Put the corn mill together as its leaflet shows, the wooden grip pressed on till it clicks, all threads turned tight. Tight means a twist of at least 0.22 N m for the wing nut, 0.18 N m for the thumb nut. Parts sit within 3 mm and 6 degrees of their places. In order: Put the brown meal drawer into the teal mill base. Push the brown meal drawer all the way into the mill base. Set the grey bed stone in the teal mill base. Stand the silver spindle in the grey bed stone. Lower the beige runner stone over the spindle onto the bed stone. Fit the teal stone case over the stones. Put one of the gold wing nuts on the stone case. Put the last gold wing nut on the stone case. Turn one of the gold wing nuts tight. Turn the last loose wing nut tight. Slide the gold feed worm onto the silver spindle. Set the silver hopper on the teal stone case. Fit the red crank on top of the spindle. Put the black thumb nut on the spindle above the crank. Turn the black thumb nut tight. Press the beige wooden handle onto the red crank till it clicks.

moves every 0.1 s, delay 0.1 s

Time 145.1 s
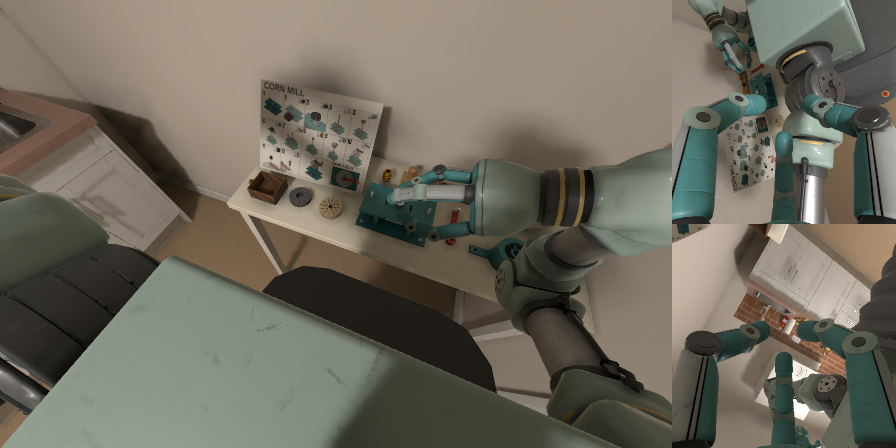C558 R527567299421550536462506408029t500477647i519511646m481511646e592604277 L438504251571570507480531407038t500527647i523486647m477487646e382510295

L505494504
hold
hold
hold
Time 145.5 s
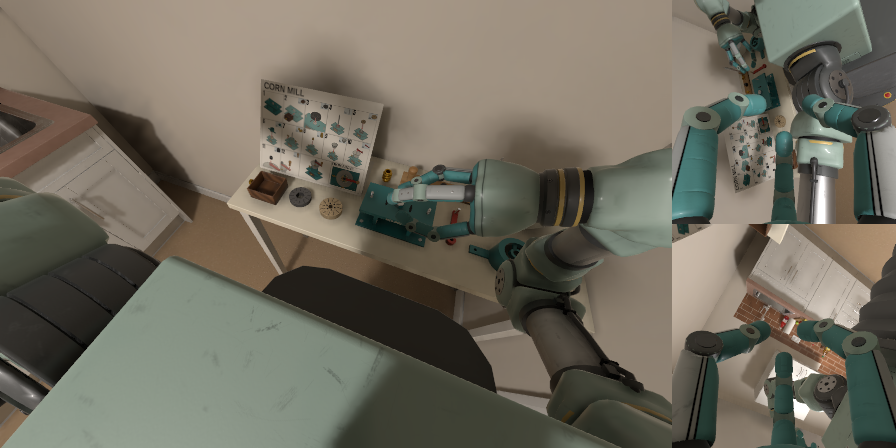C558 R527567299421550536462506408029t500477647i519511646m481511646e592605277 L440502253572569507480530407038t500527647i523486647m477487646e382510295

L509499516498496505500
L517498535497492510500
L525498556495488515500e516493518
L530498568495485518500e518491519
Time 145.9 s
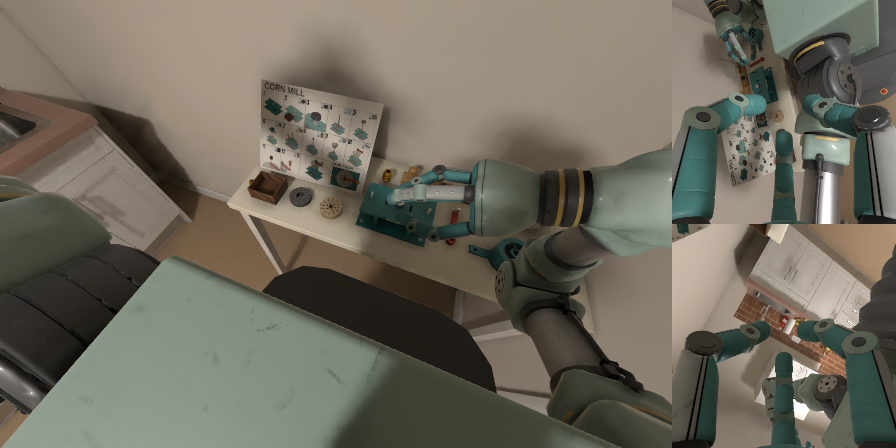C558 R527567299421550536462506408029t500477647i519511646m481511646e592605277 L444502263565575510484526405038t500527647i523486647m477487646e385509299

L531498575495483519500e519489517
L527500577496482519500e517488512
L517507576496481517500
L507517574497481514500
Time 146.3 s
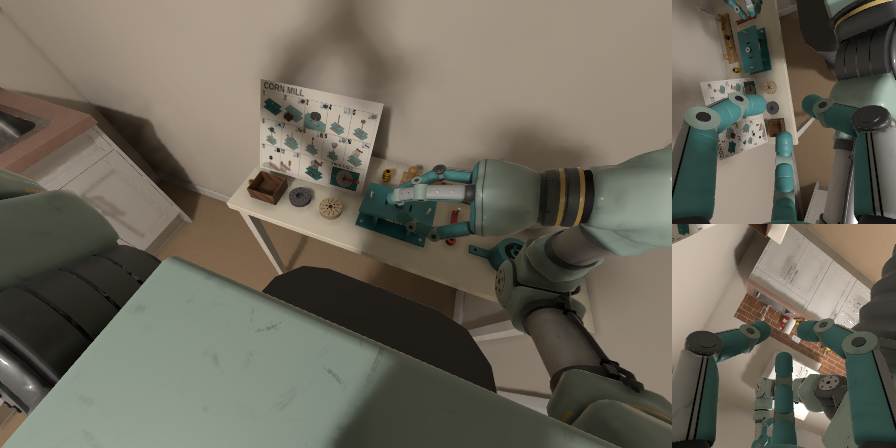C558 R527567299421550536462506408029t500477647i519511646m481511646e592604276 L451502285548587515496519402038t500527647i523486647m477487646e389506302

L497532567497481510500e487519499
L490547561497481506500e481533501
L487559554497481503500e478545503
L487565550496482502500e478550503
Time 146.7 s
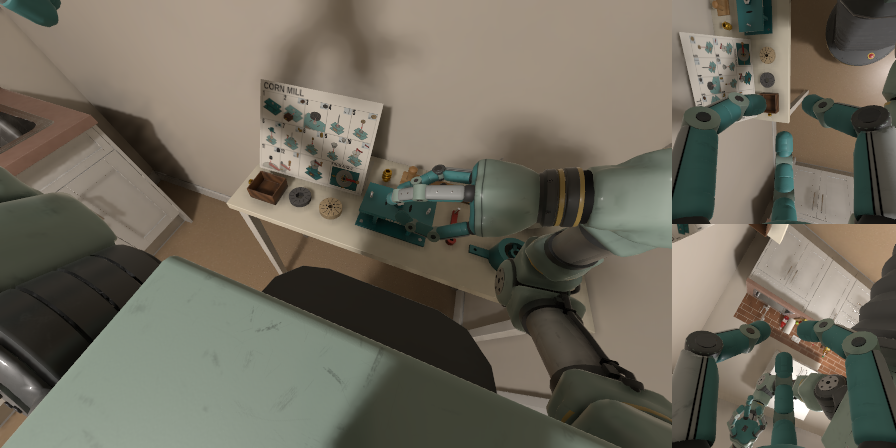C558 R527567298421550536462506408029t500477647i519511646m481511646e591604277 L450513307534592519515515402038t500527647i523486647m477487646e387510303

L488567547496482501500
L489567545497483500500
L489568544497483500500
L488568543497483500500
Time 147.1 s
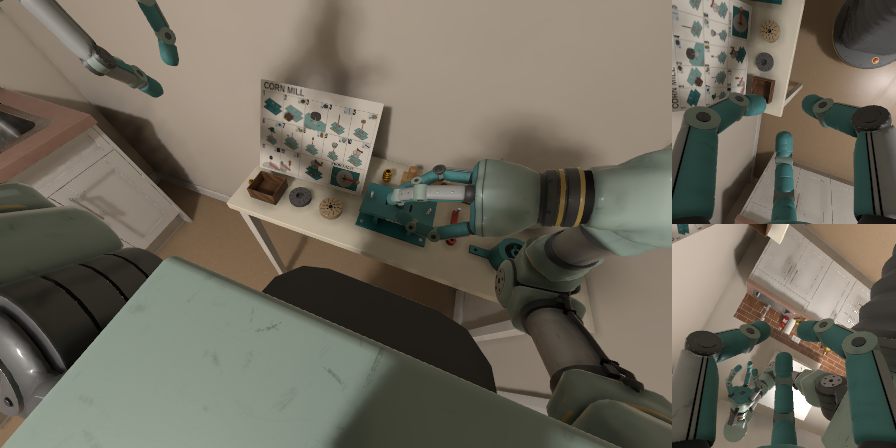C558 R527567298421550536462506408029t500477647i519511646m481511646e592604276 L446536324529593521534511406038t500527647i523486647m477487646e380526303

L487568543497483500500
L487568544498482500500
L487568544498482500500
L488568544498482499500
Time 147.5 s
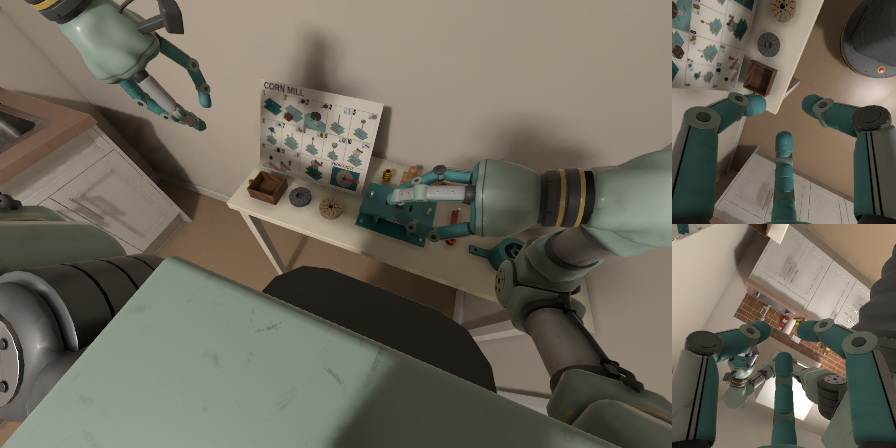C558 R527567298421550536462506408029t500477647i519511646m481511646e592604276 L442558339525594522551507414038t500527647i523486647m477487646e375539300

L488568545498483499500
L488568545498483499500
L487568545499483499500
L487568545499482499500
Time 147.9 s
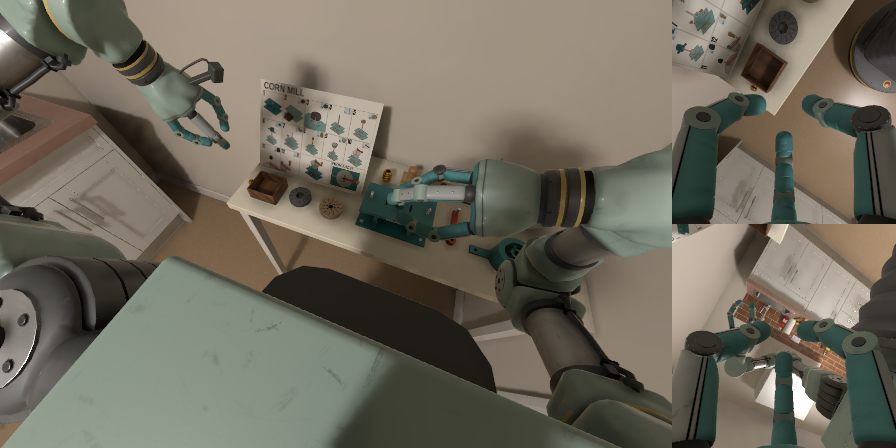C558 R527567298421550536462506408029t500477647i519511646m481511646e592604276 L438584355521595524568503427038t500527647i523486647m477487646e373546298

L487568545499482499500
L488568546499482499500
L488568546500482499500
L488568546500482499500
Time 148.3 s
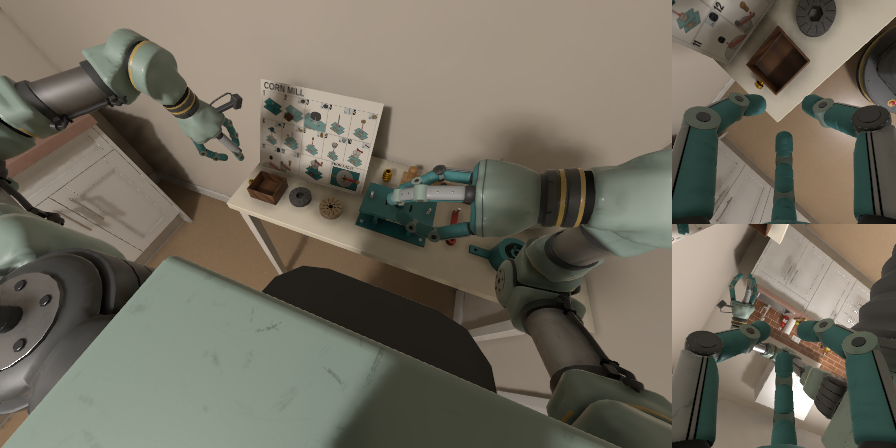C558 R527567298421550536462506408029t500477647i519511646m481511646e592604276 L433607370517595526582501442038t500527647i523486647m477487646e376549303

L488568546500483499500e523511534
L489566544500483499500
L491559534500487500500
L495548522501491500500
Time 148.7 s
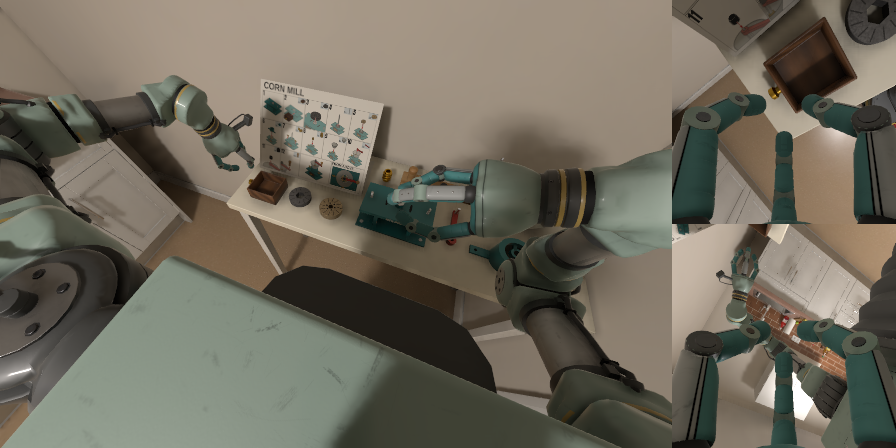C558 R527567298421550536462506408029t500477647i519511646m481511646e592604276 L430626383513595527590500457038t500527647i523486647m477487646e381552310

L498531511
hold
hold
hold
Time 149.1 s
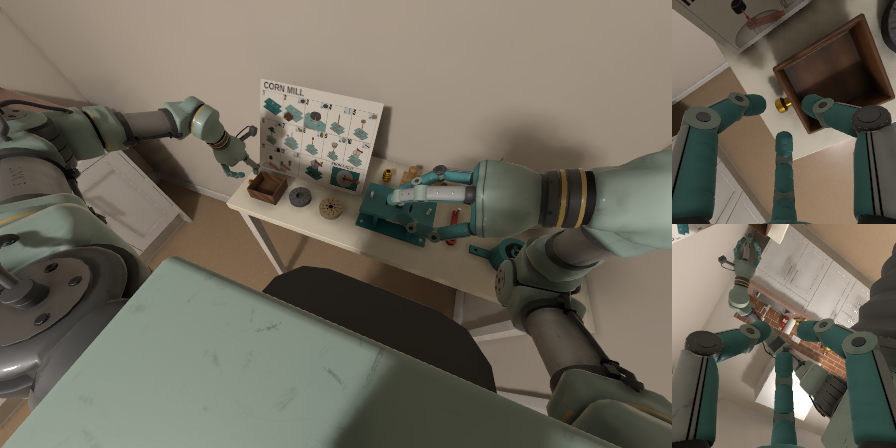C558 R527567298421550536462506408029t500477647i519511646m481511646e592604276 L428637387512595528592500462038t500527647i523486647m477487646e386555315

hold
hold
hold
L501498499
hold
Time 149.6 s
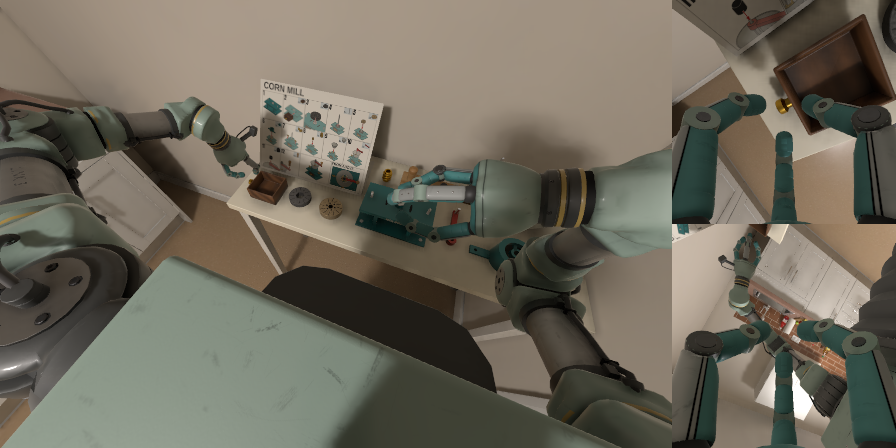C558 R527567298421550536462506408029t500477647i519511646m481511646e592604276 L428637388512595529592500462038t500527647i523486647m477487646e386555315

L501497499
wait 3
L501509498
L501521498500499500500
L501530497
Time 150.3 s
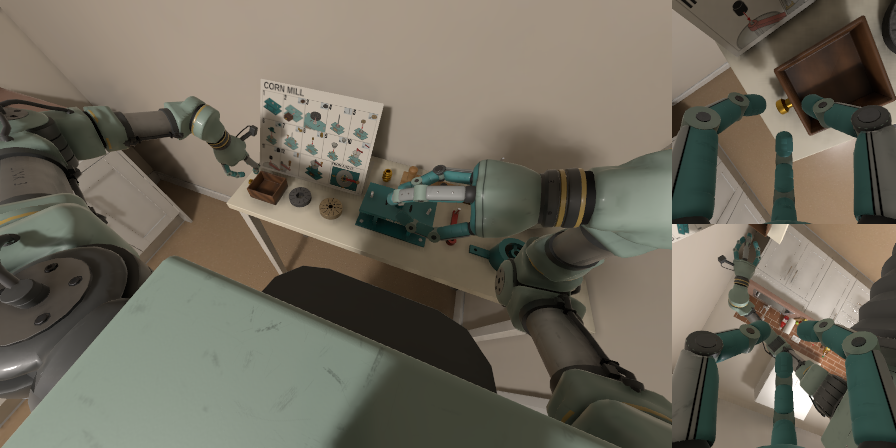C558 R527567298421550536462506408029t500477647i519511646m481511646e592604276 L429638388512595529592500462038t500527647i523486647m477487646e386556315

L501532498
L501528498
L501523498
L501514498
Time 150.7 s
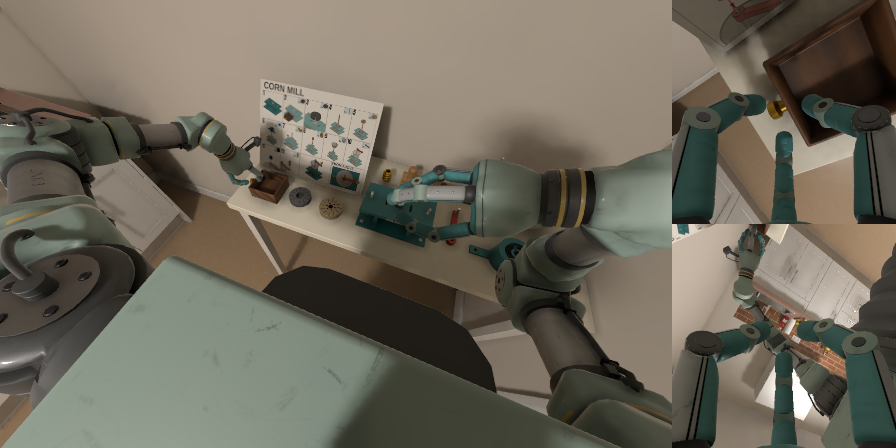C558 R527567298421550536462506408029t500477647i519511646m481511646e592604276 L429649388512595528593500462038t500527647i523486647m477487646e389560317

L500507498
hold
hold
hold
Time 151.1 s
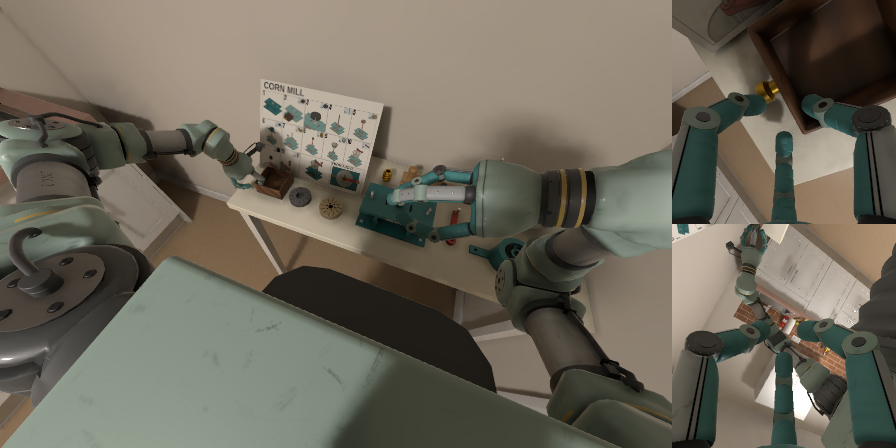C558 R527567298421550536462506408029t500477647i519511646m481511646e592604276 L429651388512595529593500463038t500527647i523486647m477487646e389561318

hold
L501485498
L501471498
L500457499
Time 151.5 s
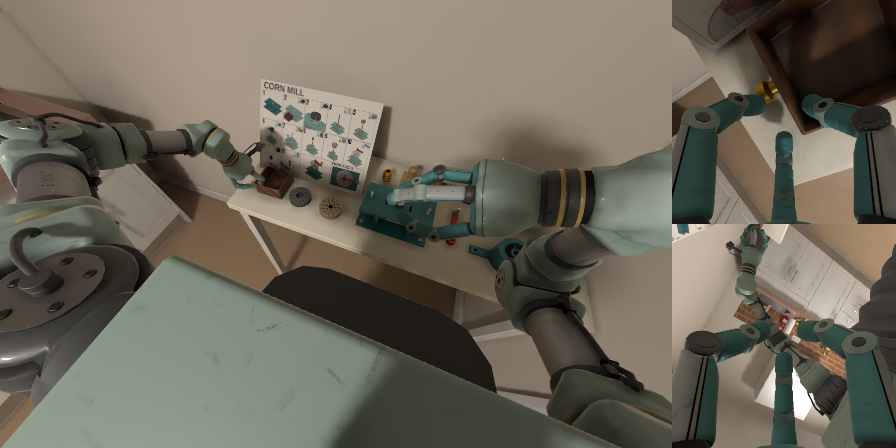C558 R527567298421550536462506408029t500477647i519511646m481511646e592604276 L429651388512595529593500463038t500527647i523486647m477487646e389561317

L500455498
L501466498
hold
L501492499
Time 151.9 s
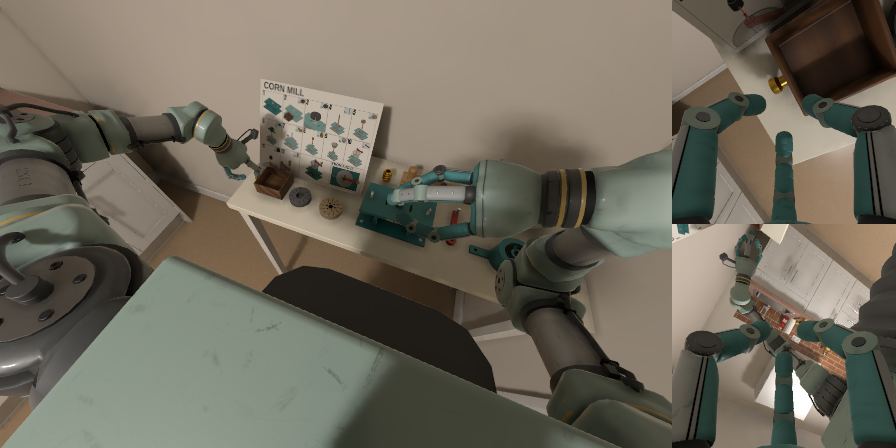C558 R527567298421550536462506408029t500477647i519511646m481511646e592604276 L429638387512595529593500462038t500527647i523486647m477487646e386556315

hold
hold
hold
hold
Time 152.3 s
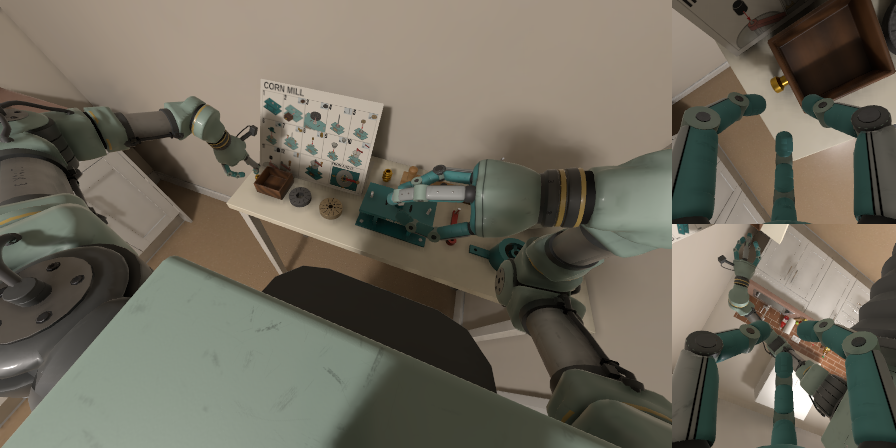C558 R527567298421550536462506408029t500477647i519511646m481511646e592604276 L429637388512595528593500462038t500527647i523486647m477487646e386556315

R501499499501499498500
R500499500502498495500
R500500503503496490500
R501501505504494486500e520474508
R502502508505493482500e526465509
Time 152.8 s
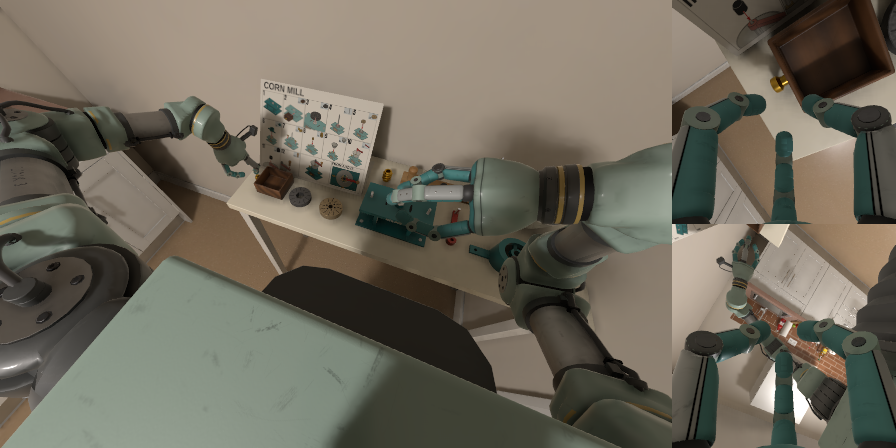C558 R527567299423553535464509407029t500477647i519511646m481511646e593602277 L429637388512595529593500462038t500527647i523486647m477487646e386556315

R505503511505492478500e529456510
R510505513505492475500e532448508
R516506516504493472500e535442506
R523507519504494471500e536436501
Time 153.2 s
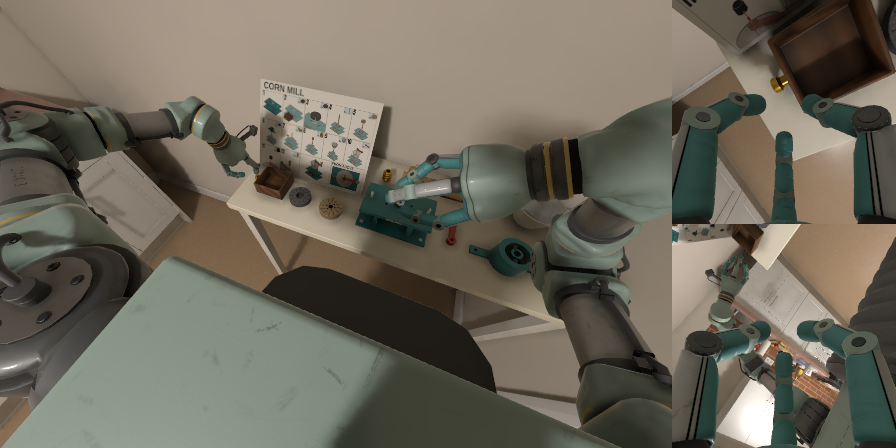C558 R528569302434568532475521405029t500477647i519511646m481511646e602589281 L429637388512595528593500462038t500527647i523486647m477487646e386556315

R530506521503496470500e536433497
R538505522502498470500e533430492
R545503522501500471500e531432487
R552500522501502473500e529432481
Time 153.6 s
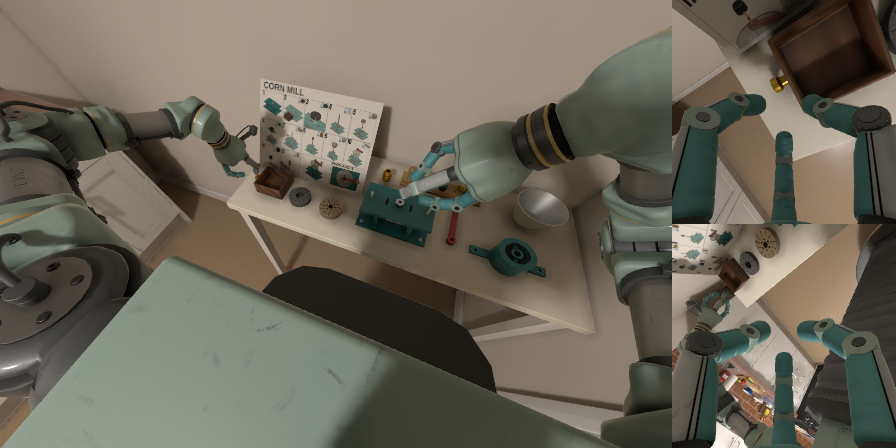C558 R537572309458585532490530405029t500477647i519511646m481511646e614568280 L429637387512595528593500462038t500527647i523486647m477487646e385556315

R556498520500504475500e527438477
R558495517500505478500e522442475
R557492513499506481500e519449474
R553490510499507484500e516457475
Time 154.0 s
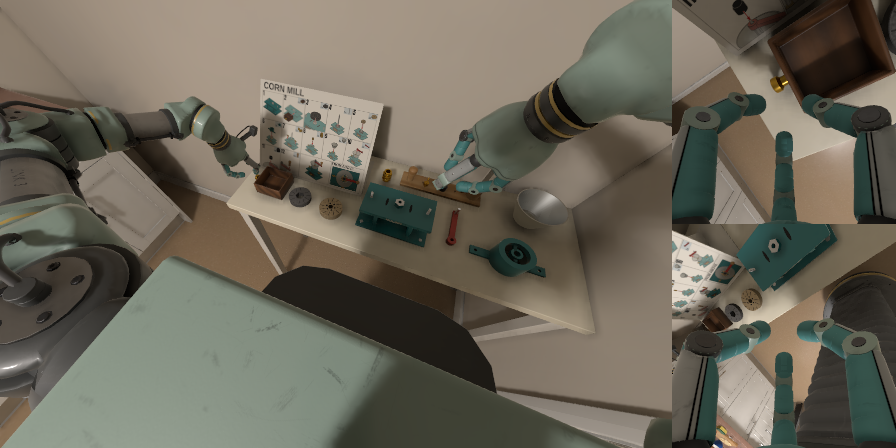C558 R555572316485594532496532405029t500477647i519511646m481511646e623547274 L429637387512595528593500462038t500527647i523486647m477487646e385556315

R547490507499506487500e512466478
R539491504500505490500e509473481
R529493502500504494500
R518495500500503496500
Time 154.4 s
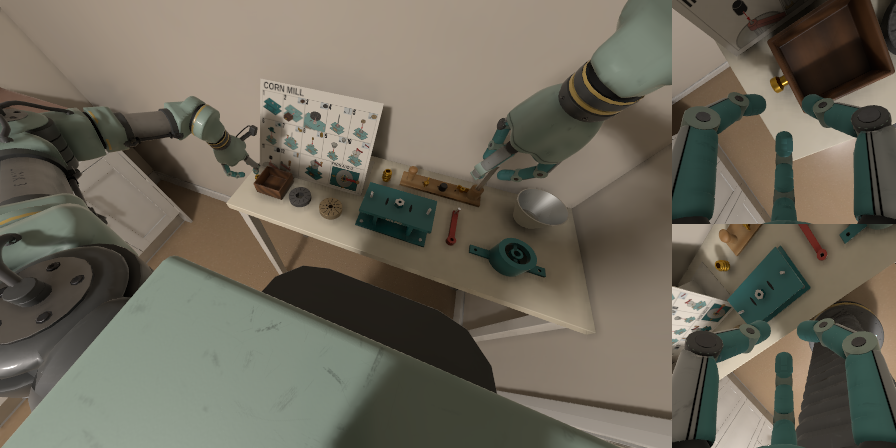C558 R571570320502595531495532405029t500477647i519511646m481511646e627534266 L429637388512595528593500462038t500527647i523486647m477487646e385556315

hold
hold
hold
hold
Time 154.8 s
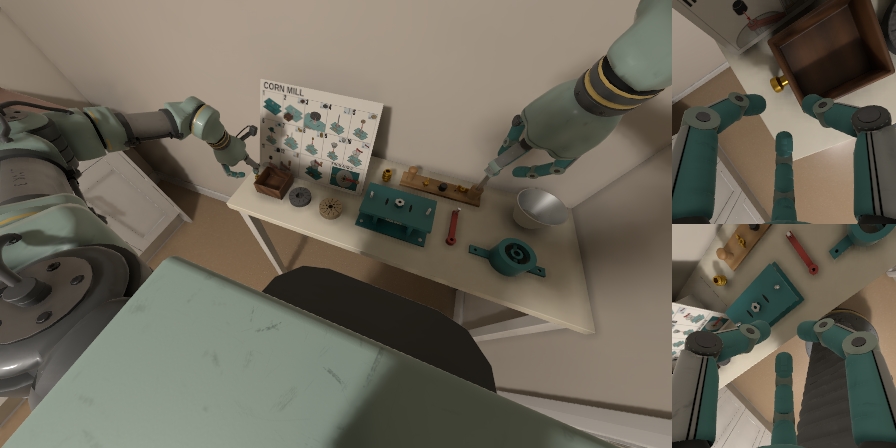C558 R576569320507595531494532405029t500477647i519511646m481511646e628532264 L428637388512595528593500463038t500527647i523486647m477487646e385556315

hold
L510496497497491500500
L519494497495482500500
L530493496492473500500e524495525
L535492495491467501500e529497528
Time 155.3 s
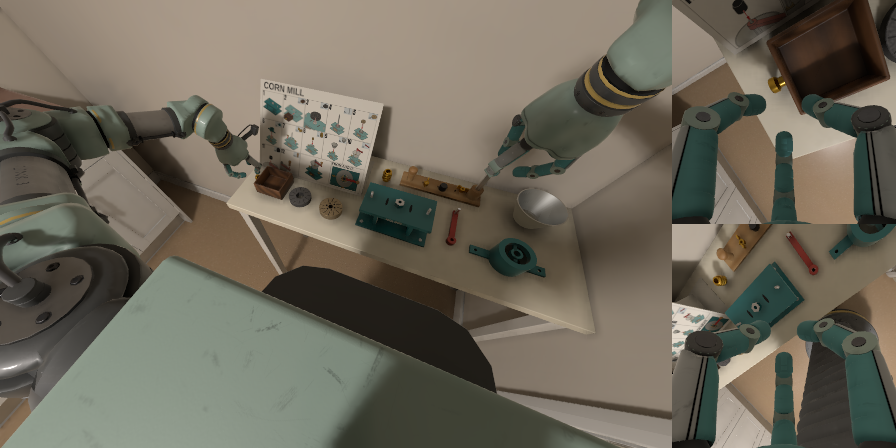C558 R576569320507595531494532405029t500477647i519511646m481511646e628531264 L431636387510596527595499470038t500527647i523486647m477487646e387556316

L539491495491464502500e534495531
L540491495492463503500
L540491494493462503500
L539491494494462504500
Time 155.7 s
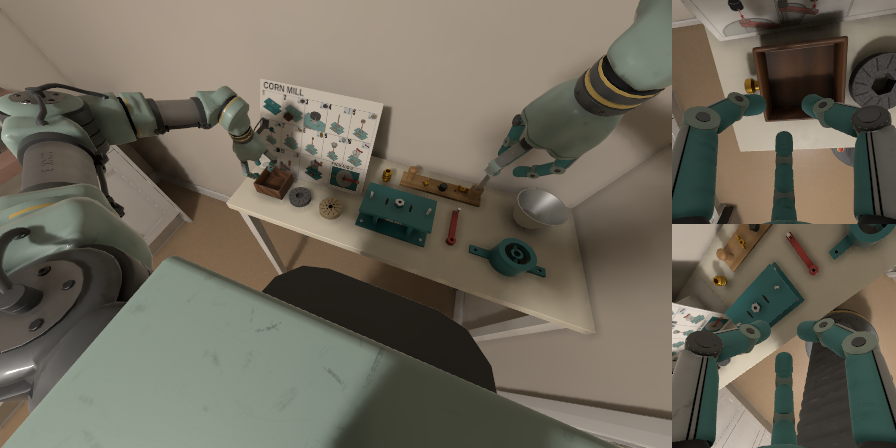C558 R576569320507595531494532405029t500477647i519511646m481511646e628531263 L442634386500598519600499507038t500527647i523486647m477487646e396554325

L539491494495462505500
L538494495496464506500
L531503496498471505500
L521512496499480503500
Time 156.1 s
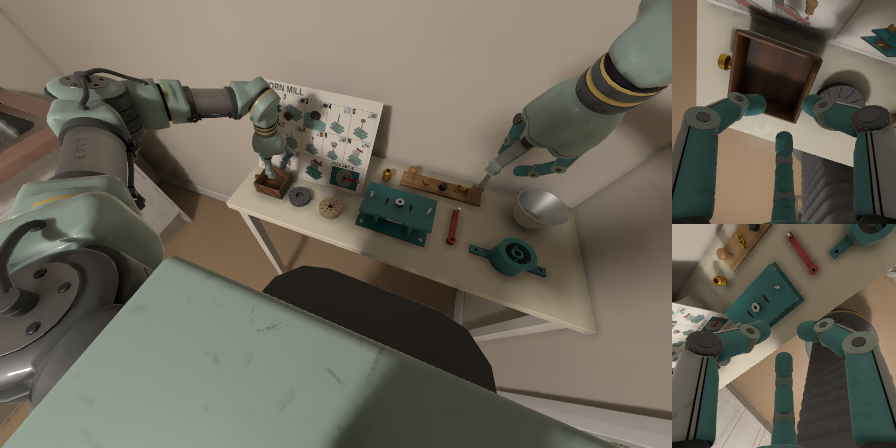C558 R576568320507595531494532405029t500477647i519511646m481511646e628531264 L455632384487599509586506551038t500527647i523486647m477487646e412553335

L511513497
L504508497500495501500
hold
hold
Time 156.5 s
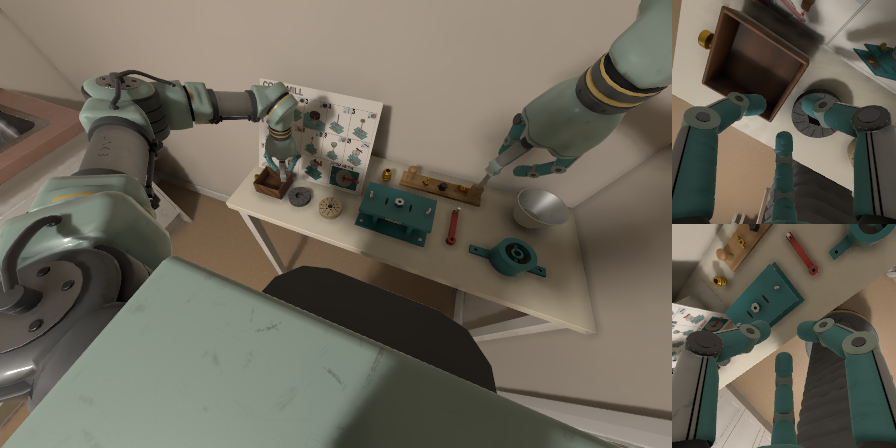C558 R576568320507595531494532405029t500477647i519511646m481511646e628531263 L459635383484599506578508562038t500527647i523486647m477487646e415556337

hold
hold
L501509500500501500500
L502521501
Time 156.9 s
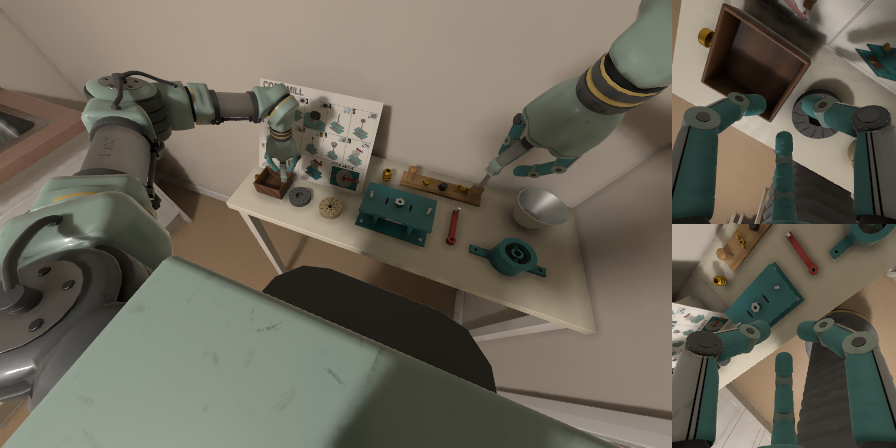C558 R576568320507595531494532405029t500477647i519511646m481511646e628531263 L459636383484598506578509562038t500527647i523486647m477487646e416556337

L501530501
L501532501
L500529500
L501524499
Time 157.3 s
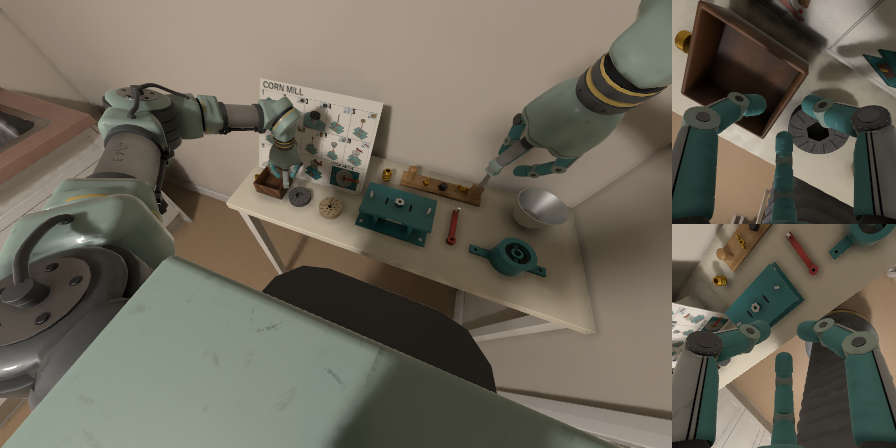C558 R576568320507595531494532405029t500477647i519511646m481511646e628531263 L459646384484598506578509562038t500527647i523486647m477487646e419562337

L500515498
L500507498
hold
hold
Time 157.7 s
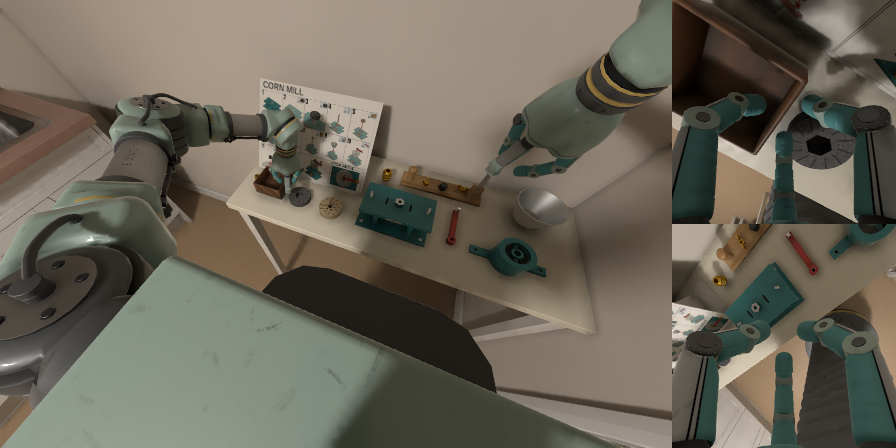C558 R576568320507595531494532405029t500477647i519511646m481511646e628531263 L459651384484598506578509562038t500527647i523486647m477487646e419564337

hold
Lt500496500i496503500m503502500
Lt500495500i495503500m504502500
Lt500495500
Lt500495500i495503500m504502500
Lt500495500i495503500m504502500
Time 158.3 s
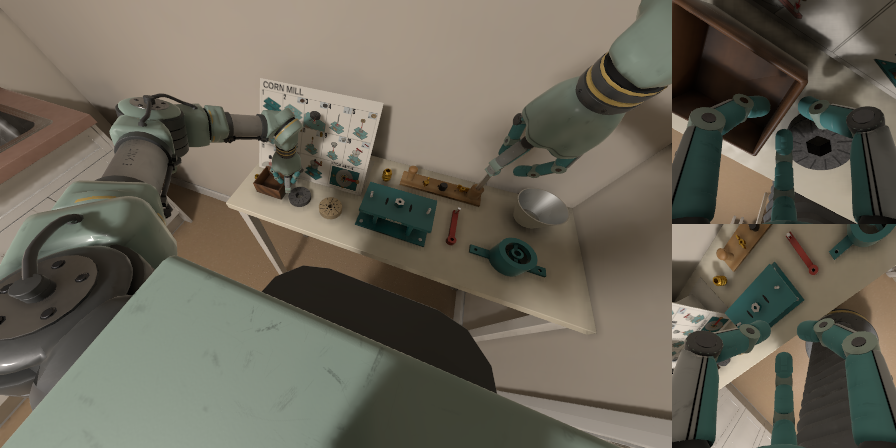C558 R576568320507595531494532405029t500477647i519511646m481511646e628531263 L459651384484598506578509562029t500523647i520489647m480489646e419564337

Lt500495500i495503500m504502500
Lt500495500i495503499m504502500
Lt500495500i495503499m504502500
Lt500495500i495503500m504502500
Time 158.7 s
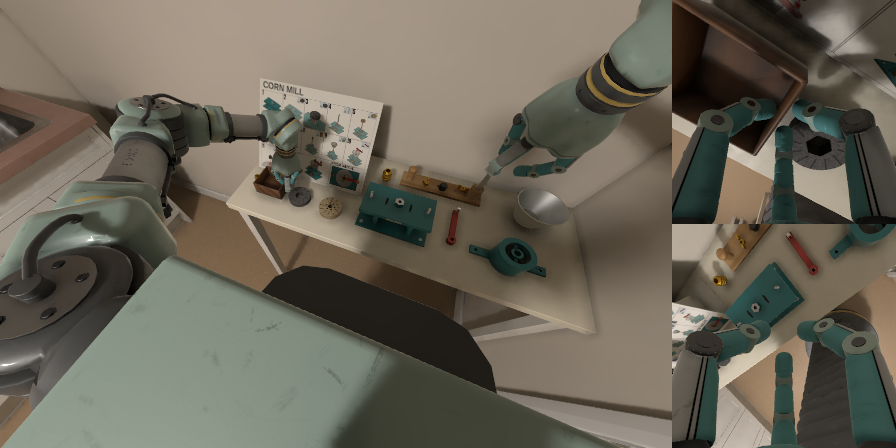C558 R576568320507595531494532405029t500477647i519511646m481511646e628531263 L459651384484598506578509562018t500517647i514492647m484491646e419564337

Lt500495500i500500501m504502500
Lt500495500i501499500m504502500
Lt500495500m504503500
Lt500495500m504503500
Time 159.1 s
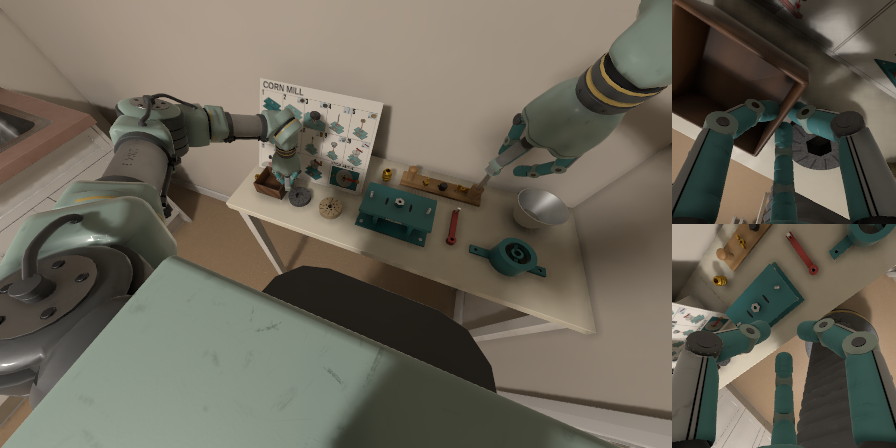C558 R576568320507595531494532405029t500477647i519511646m481511646e628531263 L459651384484598506578509562009t500511647i513492647m489493647e419564337

Lt500494500m504503500
Lm504502500
Lm505503500
Lt500494496i493505496m507504496
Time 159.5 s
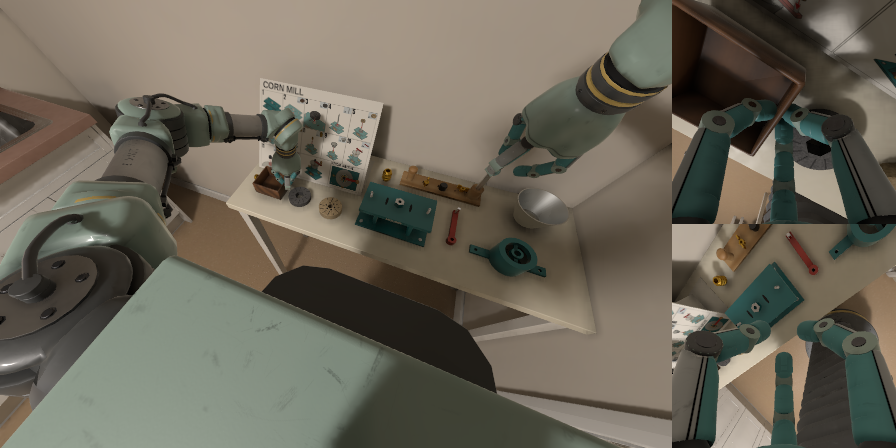C558 R576568320507595531494532405029t500477647i519511646m481511646e628531263 L459651384484598506578509562005t500507648i514491647m492495647e419564337

Lt500484490i480512488m518511486
Lt500476482i470518477m528517474
Lt500474481i469518475m529518472
L501497499t500475482
L500490499
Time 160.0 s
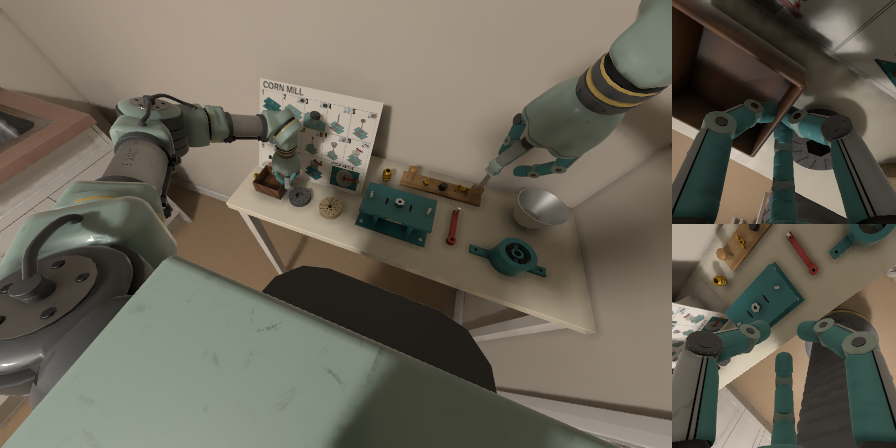C558 R576568320507595531494532405029t500477647i519511646m481511646e628531263 L459651384484598506578509562000t500504646i511493646m495496646e419564337

L502482497500501500500i471518476
L507474488500505499500
L516472477499511499500
L527474461499519499500m529517474
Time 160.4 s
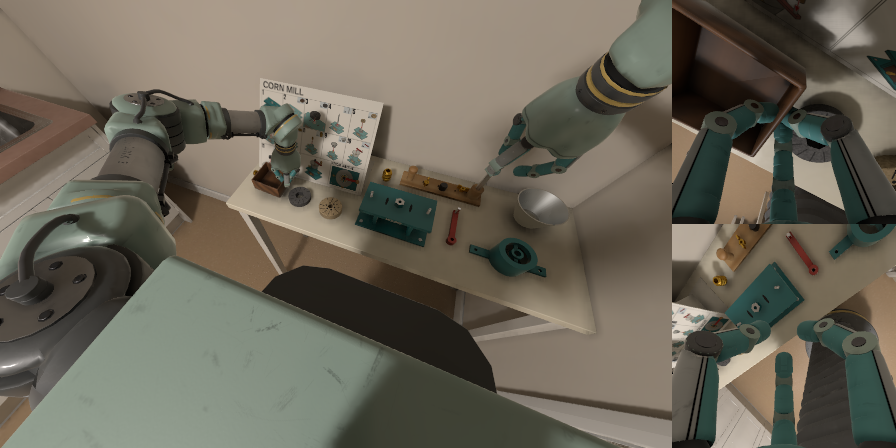C558 R576568320507595531494532405029t500477647i519511646m481511646e628531263 L460646382485599507580508560000t500504646i511493646m495496646e417561337

L536478448498525499500
L541481439498529499500
L544483436498531499500
L545483435498531498500
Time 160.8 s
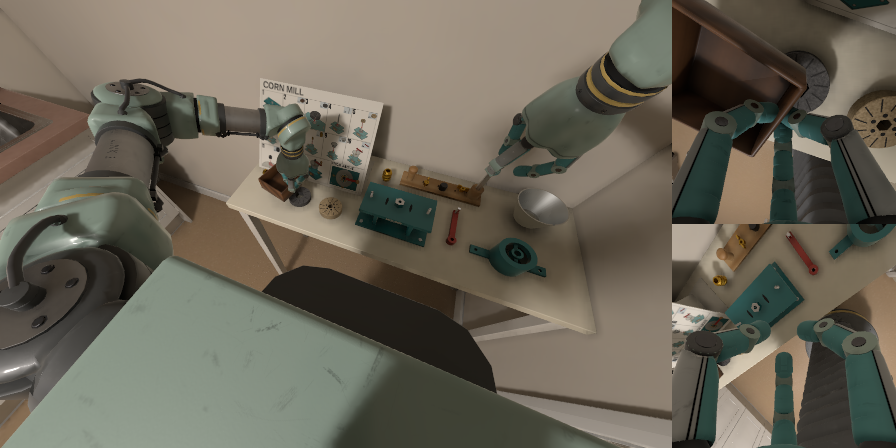C558 R576568320507595531494532405029t500477647i519511646m481511646e628531263 L472639367488599509593508536000t500504646i511493646m495496646e417557337

L545484436498532498500
L545485436499532499500
L546487437500532499500
L548489437500532499500
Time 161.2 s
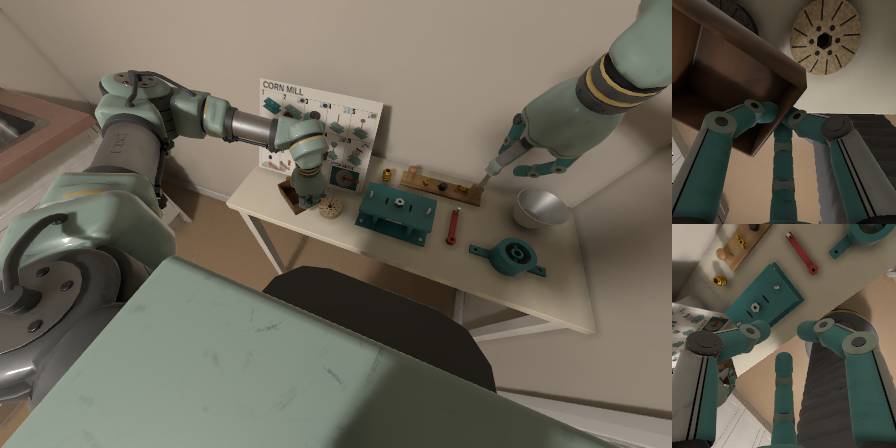C558 R576568320507595531494532405029t500477647i519511646m481511646e628531264 L486634346493599511600507500000t500504646i511493646m495496646e425555341

L550490439500531499500
L552493440501532499500
L554497443501532500500
L558504448502533500500
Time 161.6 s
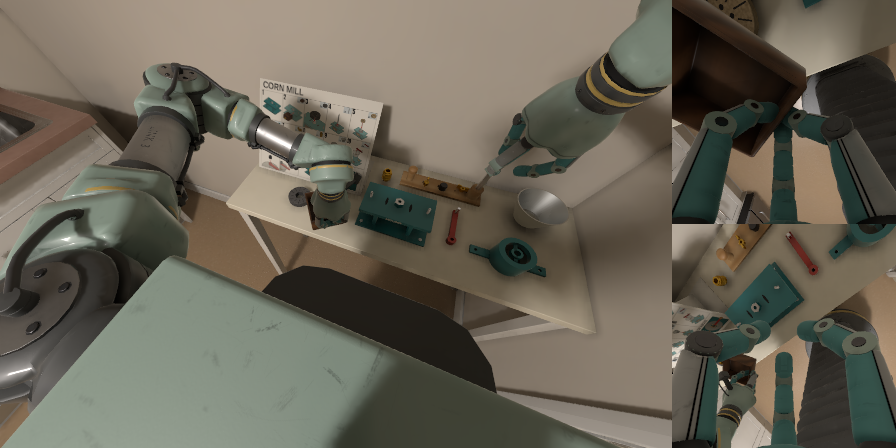C558 R576568320507595531494532405029t500477647i519511646m481511646e628531264 L501632329498599513595506470000t500504646i511493646m495496646e438555344

L561510454502533500500
L564519464503532500500
L563527474503531500500
L549533484502524500500
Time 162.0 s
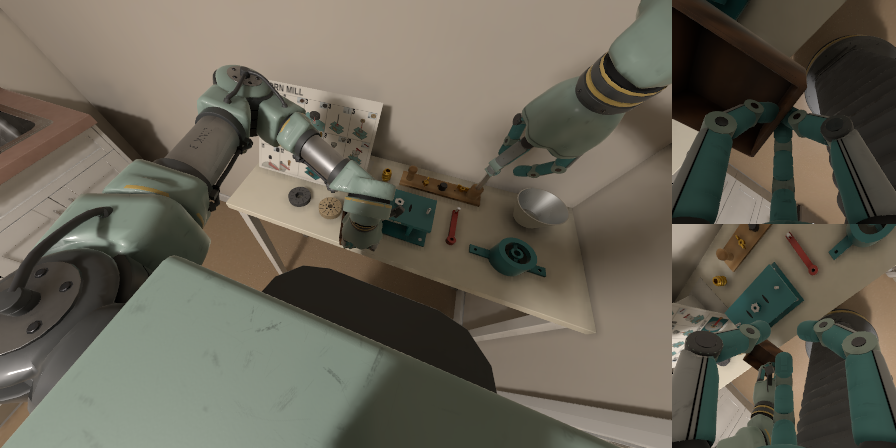C558 R576568320507595531494532405029t500477647i519511646m481511646e627531264 L520635314503599515578507438000t500504646i511493646m495496646e464556344

L531533491501515499500
L514523496501507499500
L504512498
hold
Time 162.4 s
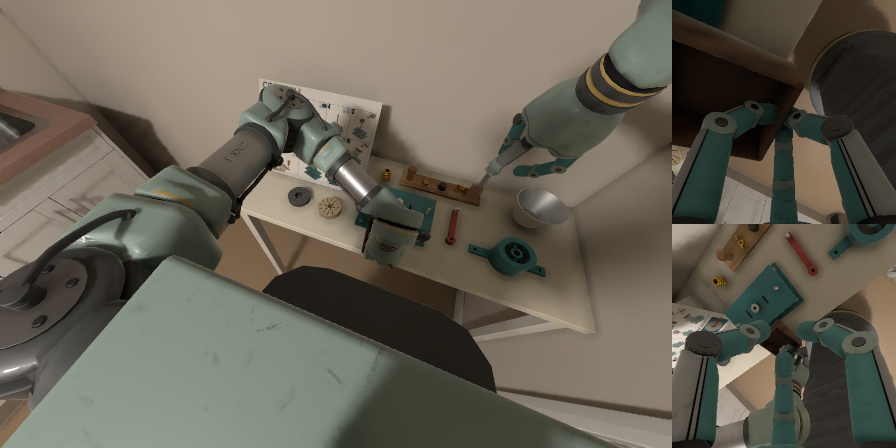C558 R575568320506595531494532405029t500477647i519511646m481511646e627531264 L533645310506599516563509423000t500504646i510492645m494496646e477563341

Li473518478
hold
hold
hold
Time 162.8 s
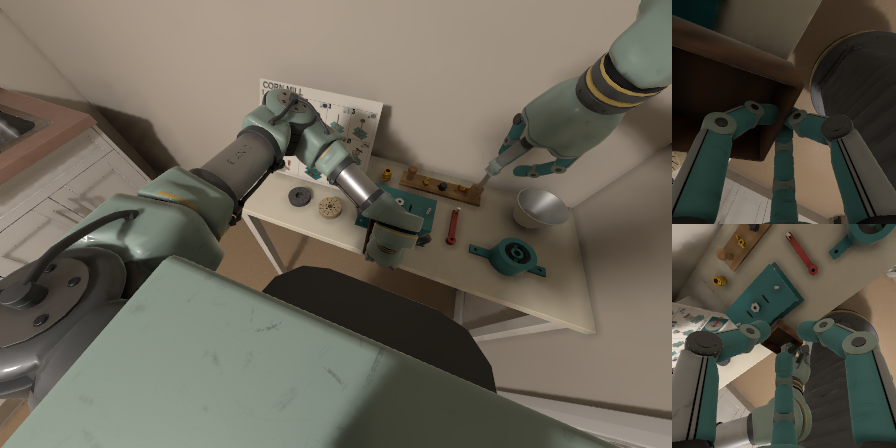C558 R576568320507595531494532405029t500477647i519511646m481511646e627531264 L534647310506598516562509422000t500504646i509492645m494497646e478564341

hold
L497500500
hold
hold
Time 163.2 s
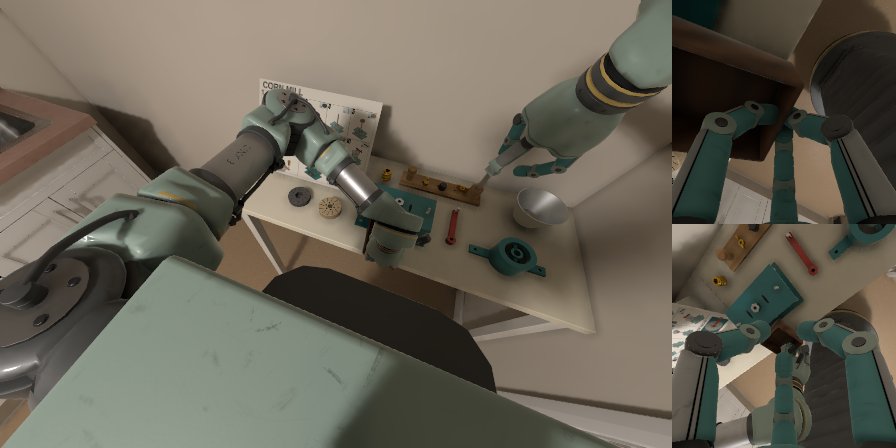C558 R576568320506595531494532405029t500477647i519511646m481511646e627531264 L533647310506598516562509422000t500504646i509492645m494497646e478564341

L498499499
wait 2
L500499500
L501500502500501500500
L503501503500502501500
